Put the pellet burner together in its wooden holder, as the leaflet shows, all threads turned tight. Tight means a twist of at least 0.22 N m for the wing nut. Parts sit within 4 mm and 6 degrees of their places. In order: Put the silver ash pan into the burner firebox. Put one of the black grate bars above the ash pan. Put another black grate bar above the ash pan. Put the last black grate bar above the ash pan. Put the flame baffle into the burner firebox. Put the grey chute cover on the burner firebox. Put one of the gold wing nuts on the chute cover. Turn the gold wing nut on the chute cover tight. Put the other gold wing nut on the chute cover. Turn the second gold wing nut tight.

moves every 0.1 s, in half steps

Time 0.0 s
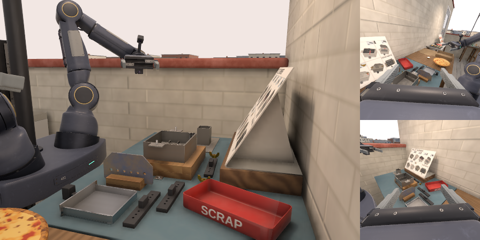C511 R428507368584522551554488416110e355448397 L465497492522515404403497478110e389448528

R500500500500500500460 L500500500500500500460
R514494489495508494460 L513512500507498502460
R536488468487518487460 L536534499517494505460
R550484454483526483500 L558554499523490507460
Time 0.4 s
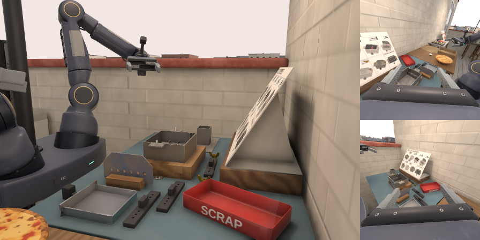C511 R432506365587520545548483414108e354448397 L468500492523521405403497476093e391448529

R552482447482530481460 L573566498529488507460
R547484447482532484460 L581568501532486505471
R544484443483534485468 L588570503534482501500
R542486440486536489500 L593566504533482496500
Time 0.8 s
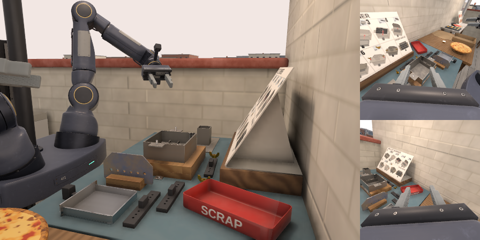C511 R442502354597513522525467409050e355448396 L485515491531542414406499466050e402447533

R536488437488538492500 L599558505532482492500
R531494436488538494500 L603548504528480487500
R524498437490538498500 L607538501523478481500
R519506438493540501500 L611526500521476478500
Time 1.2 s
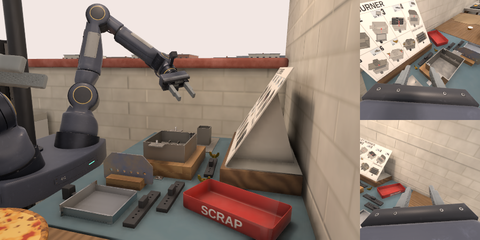C511 R450501338599509491496458409047e355448395 L510526492548555431413518454050e416449537

R515512442497540505500 L612514502518474475500
R508522447500538510500 L605504502515474475500
R502530455503538513500 L600498506512472477500
R499540467507532518500 L591492511511472478500
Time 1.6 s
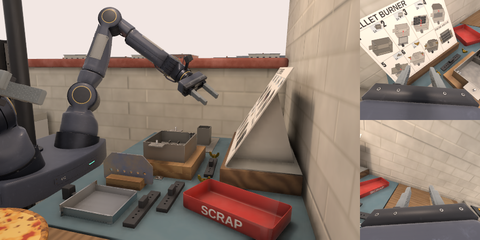C511 R452505329593515467477457413047e356449394 L530528492566552446425534443050e429452538

R496544480510526518500 L578492517509472482500
R493544488512522518500 L565494522508472488500
R492546499515518519500 L551500525507474497500
R492546506515514519500 L540506527507474502500e524502478
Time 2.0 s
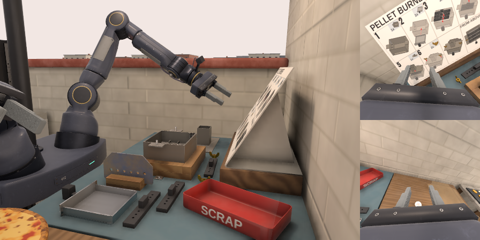C511 R451516326583533454468461414047e356448393 L546528497579550465442544431050e436455539

R493548513515512519500 L531512529507476505500e520494458
R492558525520512522500 L520520530509478514500e518498475
R490566539526510525500 L507530531510480522500e520512509
R490568554527506527500 L491538528510486531500
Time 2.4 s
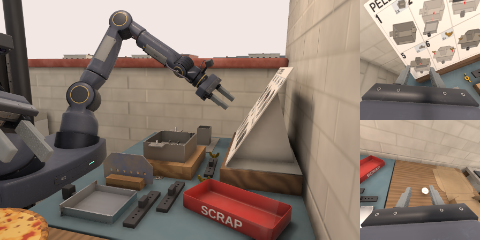C511 R450527331573551454466468411047e358448393 L549533502578559479448543426050e441456535

R489564563527502527500 L477540516506494533500
R487562573529500526500 L463538505502502537500
R487558580531498526500 L455532493499508537500
R485554587531496526500 L450526486497514534500
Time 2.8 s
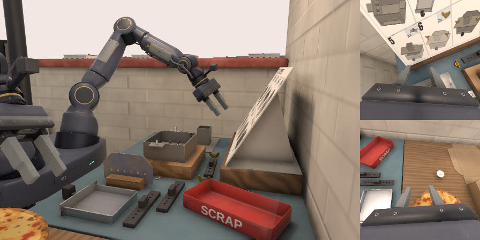C511 R448542348559574469472484405047e358448392 L541542503557580480436527428050e443461543

R483550594530494524500 L448520483495518532500
R481546598529494526500 L446512482493520529500
R476544604529496526500 L445508480491522528500e505524535
R469540605527498527500 L447502479490524526500e507530541
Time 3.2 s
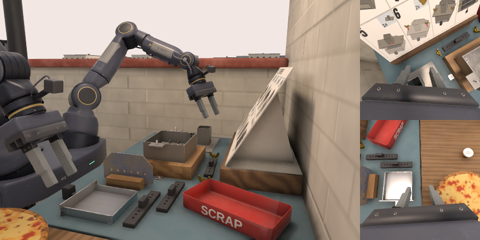C511 R443552369544589488476499403047e359449390 L530544499535588468422509438050e444464549

R463536607524498527500 L452496482489524522500e506530536
R460532602517502527500 L470494488494516512500e505518522
R456530595509508526500
R462522574500512518500
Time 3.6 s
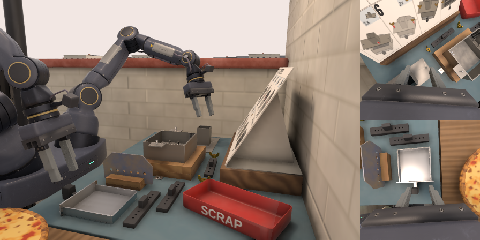C511 R436558388528596496474504404047e362449387 L525544496525589462416500446050e445468554

R472516554495512509500 L498500501
R483508527497508505500
R493502508
hold
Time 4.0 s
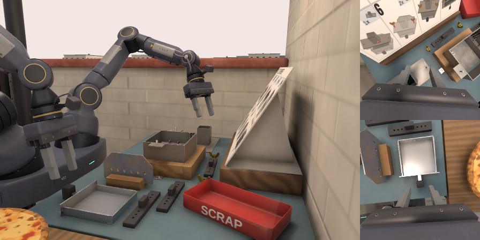C511 R432560395522597492468500405047e364449386 L525544497525589462416500446050e445468554

hold
hold
hold
R496498501 L497498500
hold
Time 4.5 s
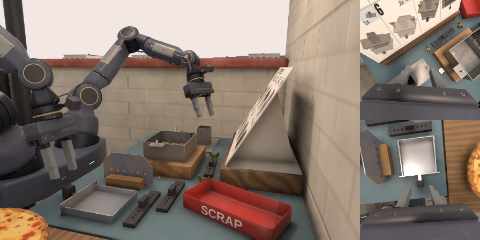C511 R432560395523597493468500405047e364449386 L525544497525589462416500446050e444468554

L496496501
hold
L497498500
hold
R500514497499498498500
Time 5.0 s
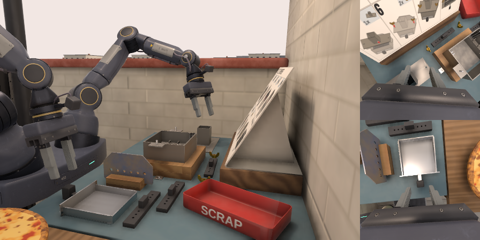C511 R432560395523597493468500405047e364449386 L525544497525589462416500446050e444468554

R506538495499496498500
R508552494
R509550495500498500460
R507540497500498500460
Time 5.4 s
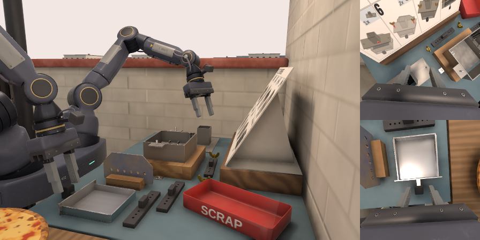C511 R434570394523597493470500405047e377450381 L525544497525589462416500446050e444468554

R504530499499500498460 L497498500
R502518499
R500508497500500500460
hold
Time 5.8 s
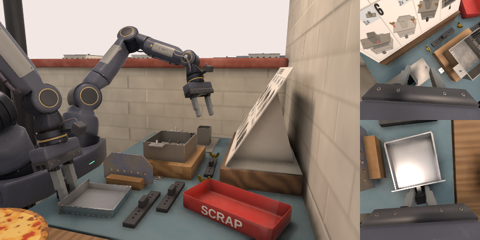C511 R434574394523597493470500404025e384451379 L525544497525589462416500446050e444468554

hold
hold
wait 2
R496478495
R489456496
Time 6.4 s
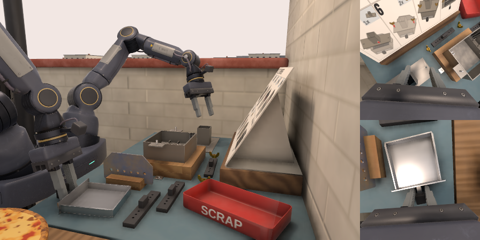C511 R434573394523597493471500404025e382450380 L525544497525589462416500446050e444468554

R477432503
R465418518
R462414542
R468422565
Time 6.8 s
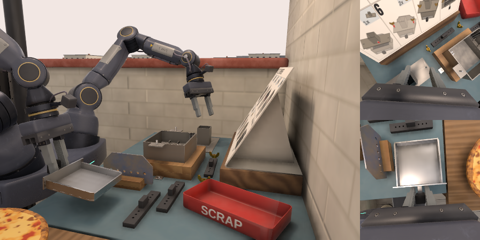C511 R428557397523597492470500405024e357449389 L525544497525589462416500446050e444468554

R474436585
R483452596502498499500
R490466606
R496478609
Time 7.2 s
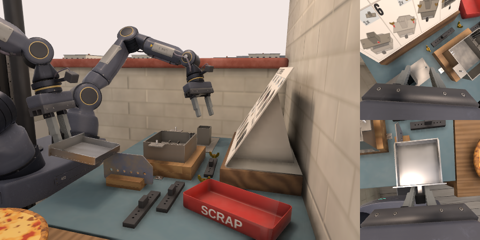C511 R424547417524597492471499404024e351451388 L525544497525589462416500446050e444468554

R503486611
R508494612
R514502615
R517508610
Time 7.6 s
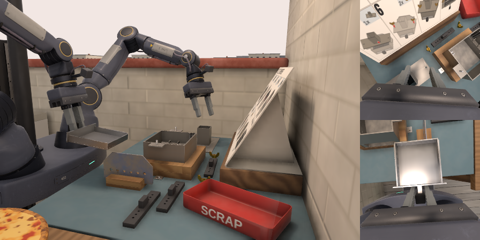C511 R426546440523597492471499404024e382448385 L525544497525589462416500446050e444468554

R521514609
R528522604502498499500
R536532595
R544542586
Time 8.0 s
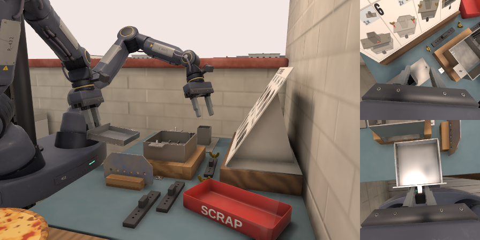C511 R431549460523597493471500404024e412452400 L525544497525589462416500446050e444468554

R541556557
R531566529
R515564509
R504552502
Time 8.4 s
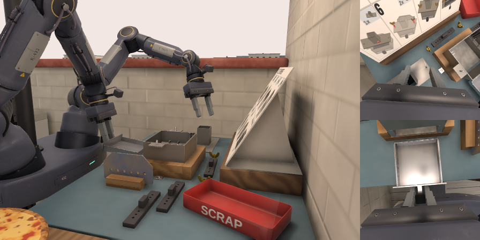C511 R439562471523597493472500404024e425459413 L525544497525589462416500446050e444468554

R500528497
R499506496
hold
hold
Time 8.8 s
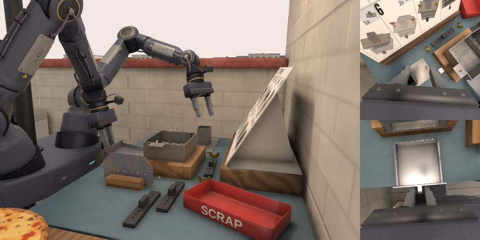C511 R439568470523597493472500404024e426460415 L525544497525589462416500446050e444468554

hold
hold
R506496498498500494500
R515496496496500488500
R519496495495500484500
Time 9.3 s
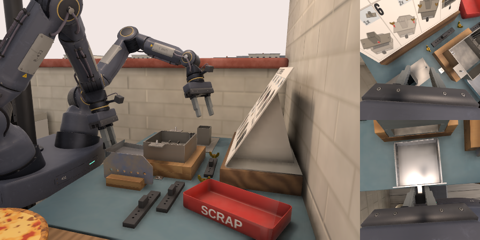C511 R441568470527596492471500404024e426459416 L525544497525589462416500446050e444468554

R516496495496500485500
R509496495
R500496497499500496500
hold
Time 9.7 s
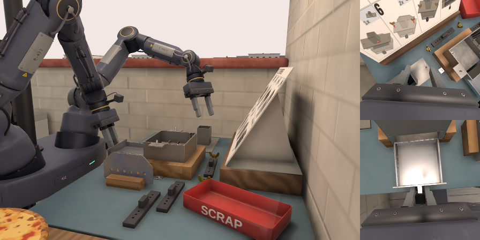C511 R444567470533594490471500404024e425459418 L525544497525589462416500446050e444468554

hold
R511498494
R522498490500502500500
R526498487
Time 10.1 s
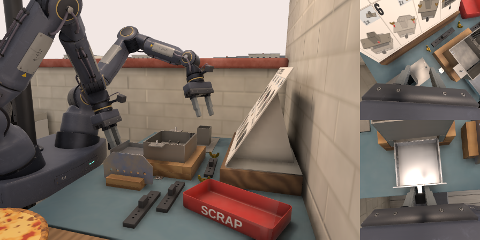C511 R447567468533594490471500404024e425459417 L525544497525589462416500446050e444468554

R522498490
R513498494
hold
hold
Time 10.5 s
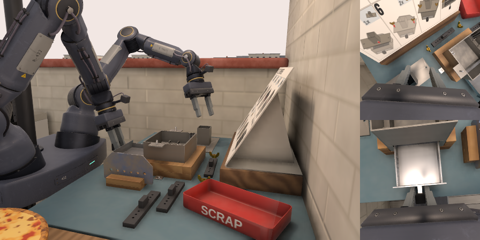C511 R449568467533594490471500404024e426460416 L525544497525589462416500446050e444468554

R515498493
R534498488
R555500481
R565500478
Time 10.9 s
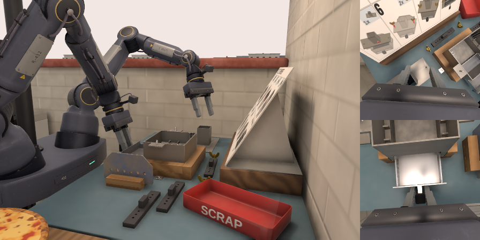C511 R458568465533594490471500404024e428461413 L525544497525589462416500446050e444468554

R566500477
R565500478
R555500481
R541500484
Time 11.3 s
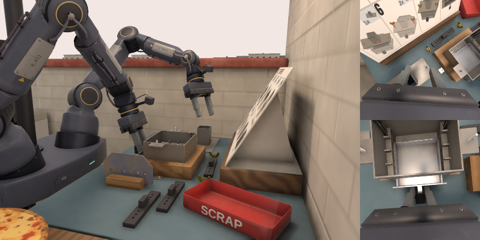C511 R471568461533594490471500404024e431464409 L525544497525589462416500446050e444468554

R528500487
R519502492
R509502495
hold
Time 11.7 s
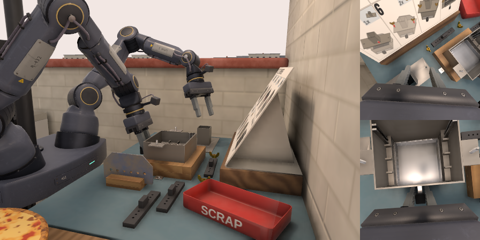C511 R475568460533594490471500404024e433465408 L525544497525589462416500446050e444468554

hold
R499502498500500500511
hold
hold
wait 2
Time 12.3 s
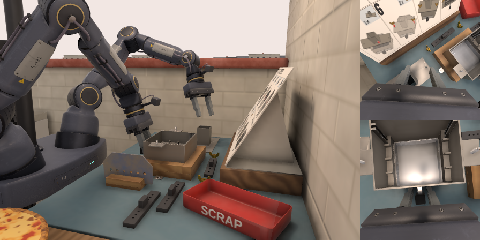C511 R475569460533594490471500404035e433465408 L525544497525589462416500446050e444468554

hold
R496484498
R493458501
R490430500
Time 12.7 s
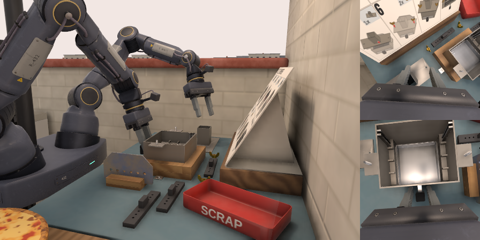C511 R475563460533594490471500404035e431464407 L525544497525589462416500446050e444468554

R488410502
R494412479500500500519
R503434443500500497500
R513456415499500496500
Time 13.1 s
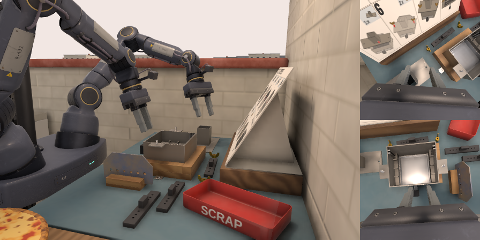C511 R475547453535593490471500404035e421458399 L525544497525589462416500446050e444468554

R519472400498500494500
R521482396498500494500
R521488396498500494500
R521494396498502494500
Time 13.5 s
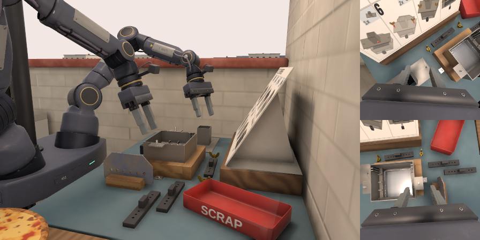C511 R479543431538592489471500404054e410455387 L525544497525589462416500446050e444468554

R522500397498502494500
R523510399498500494500
R523520399498500494500e483510463
R522536407498500494500
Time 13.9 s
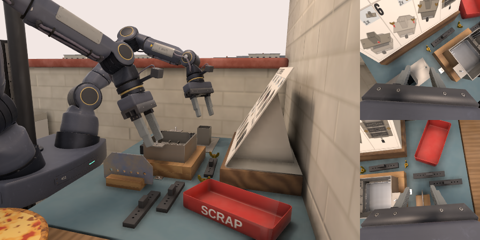C511 R484546412541590487471500404054e404455379 L525544497525589462416500446050e444468554

R522552423498500494500
R518558449
R514554473499500496500
R511540488
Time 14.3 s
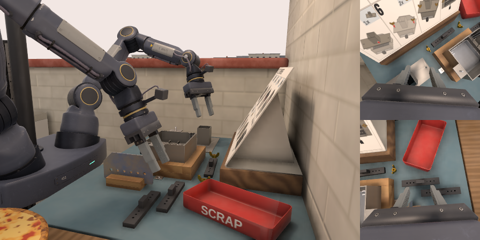C511 R489559400544589487471500404054e408459375 L525544497525589462416500446050e444468554

hold
hold
R497498500
hold
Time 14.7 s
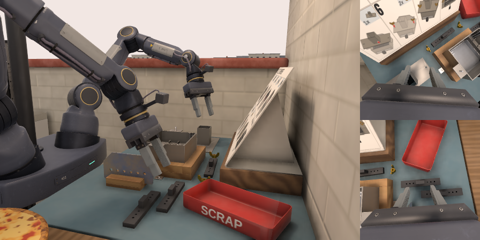C511 R490560400545588486471500404054e410460375 L525544497525589462416500446050e444468554

R503512497
R512532493
R519546492
R519544492
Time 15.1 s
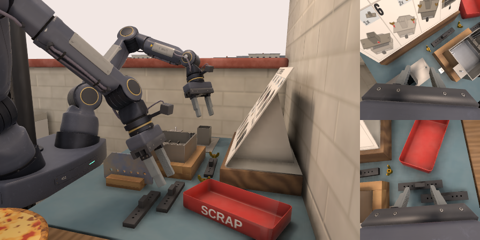C511 R493567398544589486471500404054e415463375 L525544497525589462416500446050e444468554

R518536493499500498460
R513528494499500498460
R507518497500500500460
R502506499500500500460
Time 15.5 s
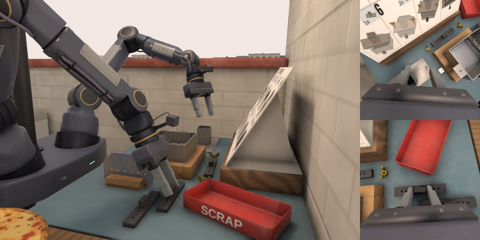C511 R496572397545588486471500404031e421467375 L525544497525589462416500446050e444468554

R497500500500500500463
R497498500
hold
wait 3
R498476501
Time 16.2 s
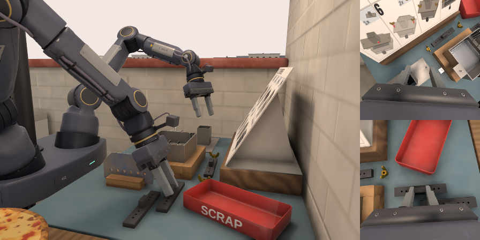C511 R495572398545588486471500404030e421467375 L525544497525589462416500446050e444468554

R498452501
R499426511
R498410523
R501402543
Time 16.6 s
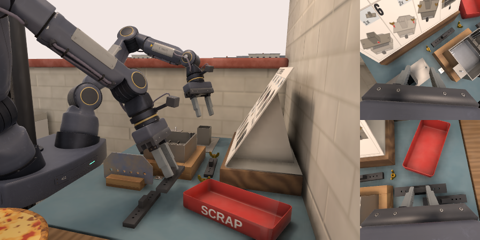C511 R495559400544589486471500404030e414462376 L525544497525589462416500446050e444468554

R504406562
R505422579
R505434591
R505448601
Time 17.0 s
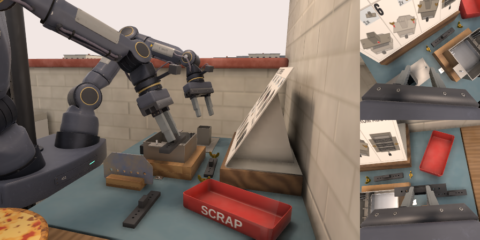C511 R497542416544589486471500404030e413458381 L525544497525589462416500446050e444468554

R503460606
R504476610
R504490610
R506510603
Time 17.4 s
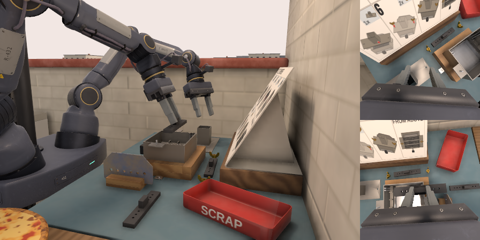C511 R498537436544589486471499404030e421459393 L525544497525589462416500446050e444468554

R505524589
R501536558
R498538530
R498526507
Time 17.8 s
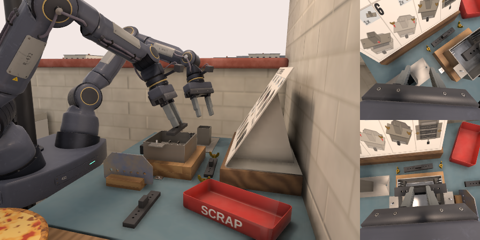C511 R499543452544588486471499404030e429463402 L525544497525589462416500446050e444468554

hold
hold
hold
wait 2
R497496497
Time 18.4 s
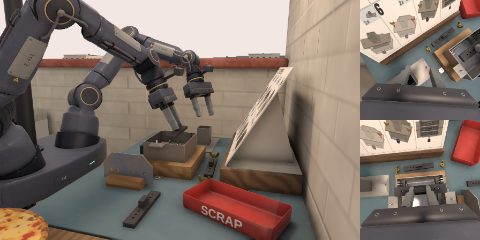C511 R499546452544589486471500404030e430463402 L525544497525589462416500446050e444468554

hold
hold
hold
R496506498502502506500
R494516499504502515500
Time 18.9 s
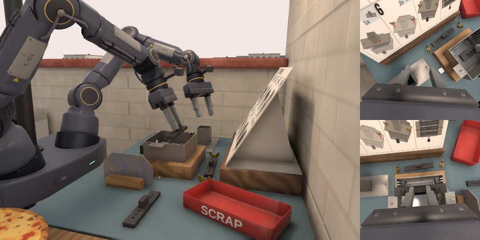C511 R499546452543589486470500405030e430464402 L525544497525589462416500446050e444468554

R496532498506500521500
R499542498506500521500
R499546498505500516500
R497536500505500509500
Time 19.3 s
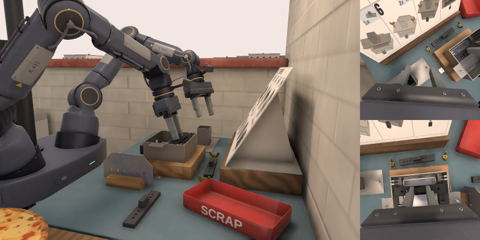C511 R499555452530595490470499405030e436469401 L525544497525589462416500446050e444468554

R499522498
R502506496
R500500497497500490500
R497502500494500479500
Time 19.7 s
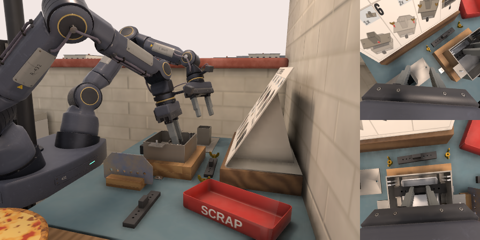C511 R499558452530595491470500404030e437470401 L525544497525589462416500446050e444468554

R494504499491500474500
R494504499492500478500
R494500499497500487500
R496498501499500496500
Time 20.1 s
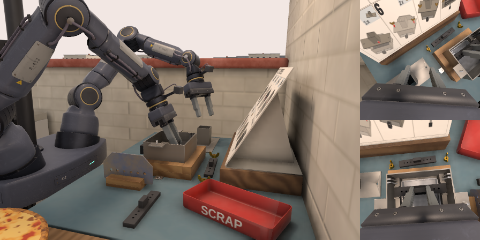C511 R498559452544589486471500404030e434467405 L525544497525589462416500446050e444468554

hold
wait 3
R496500498500500500512
hold
hold
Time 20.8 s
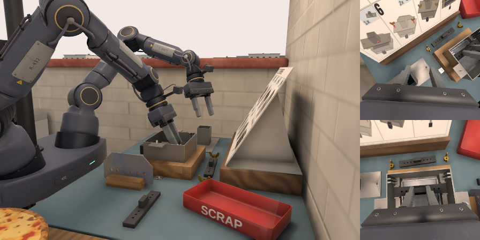C511 R498559452545588486470500405030e434467405 L525544497525589462416500446050e444468554

R499498498
R499498498
hold
R497484497
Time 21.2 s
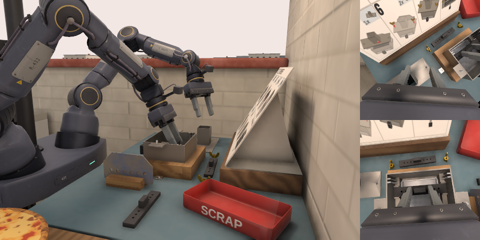C511 R498560452544589486470500404042e434467405 L525544497525589462416500446050e444468554

R499458498
R493438488
R484432467
R472442440500500500512
